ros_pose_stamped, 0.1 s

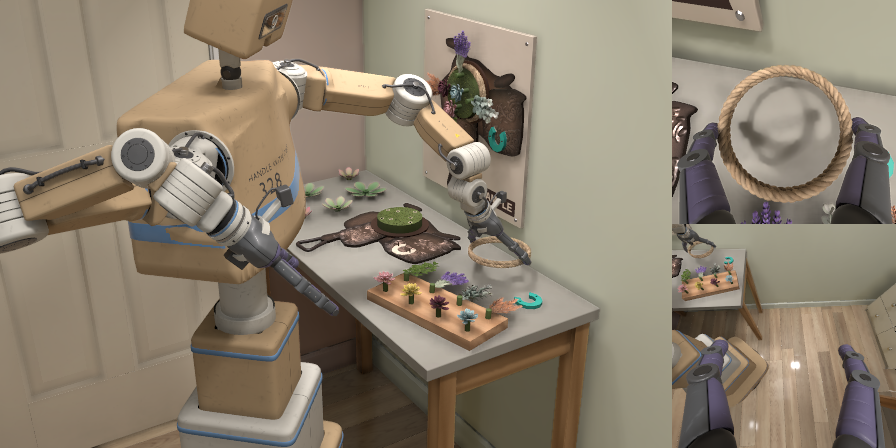R 263 -392 411, 53 42 -74, 61 -79 -2, 126, tips 0 -74 146, 0 74 147. L 494 452 67, 31 44 -84, 82 -57 1, 126, tips 0 82 141, 0 -82 142. Base. Camera 566 -1394 983, -23 88 -42, 97 24 -3
right_pose: {position: {x: 0.2627, y: -0.3922, z: 0.4106}, orientation: {x: -0.883, y: -0.297, z: -0.342, w: 0.124}}
right_gripper: {position: 0.1261}
right_thumb: {thumb_x: 0.0000, thumb_y: -0.0744, thumb_z: 0.1461}
right_index: {index_x: 0.0000, index_y: 0.0736, index_z: 0.1467}
left_pose: {position: {x: 0.4943, y: 0.4517, z: 0.0665}, orientation: {x: -0.850, y: -0.446, z: -0.251, w: 0.127}}
left_gripper: {position: 0.1261}
left_thumb: {thumb_x: 0.0000, thumb_y: 0.0824, thumb_z: 0.1410}
left_index: {index_x: 0.0000, index_y: -0.0816, index_z: 0.1421}
base: {forward: 0.0000, left: 0.0000, turn_left: 0.000}

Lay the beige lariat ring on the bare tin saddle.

right_pose: {position: {x: 0.2625, y: -0.3919, z: 0.4107}, orientation: {x: -0.883, y: -0.297, z: -0.342, w: 0.123}}
left_pose: {position: {x: 0.4509, y: 0.4865, z: 0.0783}, orientation: {x: -0.826, y: -0.494, z: -0.235, w: 0.136}}
left_thumb: {thumb_x: 0.0000, thumb_y: 0.0730, thumb_z: 0.1450}
left_index: {index_x: 0.0000, index_y: -0.0673, index_z: 0.1477}
